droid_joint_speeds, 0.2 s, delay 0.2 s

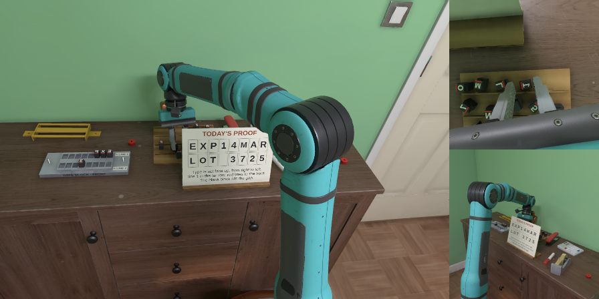R joints -32 11 99 5 91 14, 568 339 61, -35 -11 -93, -30 95 0, 31. Camera -249 284 745, 76 -9 -64, -4 -99 9

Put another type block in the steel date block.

[0.01, 0.02, 0.07, 0.00, -0.09, -0.01, 0.72]
